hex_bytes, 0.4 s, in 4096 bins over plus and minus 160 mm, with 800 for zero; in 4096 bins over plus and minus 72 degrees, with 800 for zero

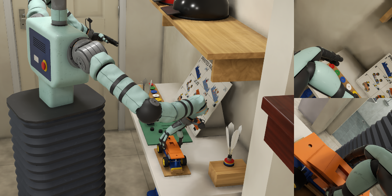R 134 876 1423, 1 100 0, -98 1 -20, 51, tips 13 8 105, 18 71 105, 3 72 105. L -169 642 2087, 80 26 -54, -45 -34 -83, 81, tips 13 10 103, 18 -89 104, 3 -89 105. Base. Camera 1747, 1 42 91, 100 -3 0

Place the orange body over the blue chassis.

8017FB8AA8008008008DC800800800800800800800800800800800800800800800000800800800800800800800800800800800800
